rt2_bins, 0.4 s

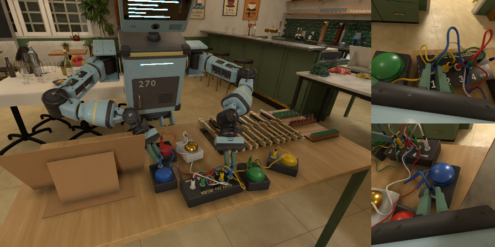R 534 -88 80, 62 39 -68, 51 -86 -2, 12. L 679 168 83, 69 -22 -69, -30 -96 0, 12. Base. Camera 1207 -208 602, -84 29 -47, 32 95 2

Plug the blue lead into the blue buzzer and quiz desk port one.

0 128 128 120 128 128 128 255 128 129 120 128 128 128 255 128 128 128
